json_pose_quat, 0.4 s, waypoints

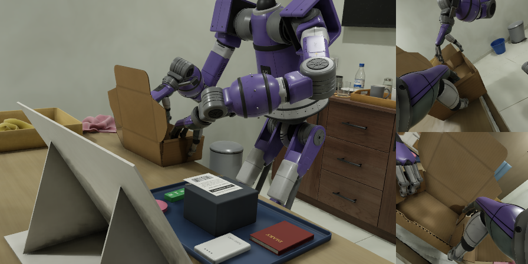R 466 -97 79, 11 1 -99, 99 11 11, 96, tips 16 -8 122, 21 106 124, 4 107 125, -12 107 121. L 470 120 38, 1 -17 -99, -4 98 -17, 36, tips 16 -34 124, 21 -84 125, 4 -85 125, -13 -83 121. Base. Camera 1156 1148 417, -56 -79 -25, -82 57 4
{"right": {"position": [0.466, -0.097, 0.079], "rotation": [0.039, 0.668, 0.742, 0.041], "gripper": 0.096, "thumb": [0.016, -0.008, 0.122], "index": [0.021, 0.106, 0.124], "middle": [0.004, 0.107, 0.125], "ring": [-0.012, 0.107, 0.121]}, "left": {"position": [0.470, 0.120, 0.038], "rotation": [0.003, -0.021, 0.996, -0.085], "gripper": 0.036, "thumb": [0.016, -0.034, 0.124], "index": [0.021, -0.084, 0.125], "middle": [0.004, -0.085, 0.125], "ring": [-0.013, -0.083, 0.121]}, "base": [0.000, 0.000, 0.000]}

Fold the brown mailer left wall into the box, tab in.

{"right": {"position": [0.466, -0.097, 0.078], "rotation": [0.037, 0.668, 0.742, 0.039], "thumb": [0.015, -0.008, 0.122], "middle": [0.003, 0.105, 0.125]}, "left": {"position": [0.470, 0.120, 0.037], "rotation": [0.003, -0.021, 0.996, -0.084], "gripper": 0.035, "index": [0.021, -0.082, 0.125], "middle": [0.004, -0.084, 0.125]}}
